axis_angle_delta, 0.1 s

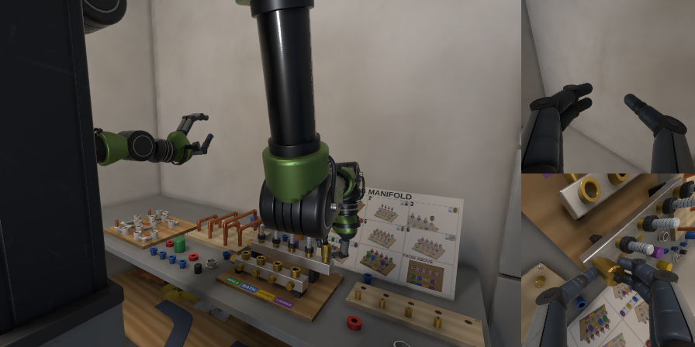R 543 -124 127, 24 44 -86, 40 77 50, 26, tips 0 -22 144, 12 21 146, -12 21 146. L 394 221 479, 88 0 47, 47 0 -88, 44, tips 0 31 145, 12 -30 147, -12 -30 147. Base. Camera -195 -395 481, 81 56 -17, 57 -82 0

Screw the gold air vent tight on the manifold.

right position: -0.3 0.1 0.0; rotation: 0.01 0.01 -1.00 41.5; gripper: 1.1; thumb: 0.0 0.9 -0.2; index: 0.0 -0.8 -0.2; middle: 0.0 -0.9 -0.3
left position: 0.0 0.0 0.0; gripper: 4.4; thumb: 0.0 0.0 0.0; index: 0.0 0.0 0.0; middle: 0.0 0.0 0.0
base: 0.0 0.0 0.0
